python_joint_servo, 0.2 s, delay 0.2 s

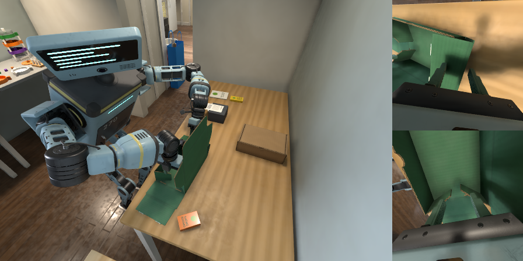R joints 138 27 -114 100 -78 71 -25, 513 -117 81, 1 1 -100, 100 5 1, 59. L joints 118 46 -91 108 -82 67 -121, 497 130 82, 1 -40 -92, 1 92 -40, 52. Torso joints 350. Base. Camera 812 -508 780, -32 67 -67, 90 43 1
right.servo_j([2.409, 0.474, -1.998, 1.748, -1.358, 1.236, -0.434])
right.gripper.move(0.059)
left.servo_j([2.060, 0.800, -1.589, 1.885, -1.430, 1.166, -2.106])
left.gripper.move(0.052)
torso.move(0.350)
base.move(0.000, 0.000, 0.000)

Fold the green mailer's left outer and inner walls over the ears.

right.servo_j([2.394, 0.493, -2.008, 1.753, -1.364, 1.228, -0.452])
left.servo_j([2.059, 0.797, -1.589, 1.880, -1.430, 1.166, -2.106])
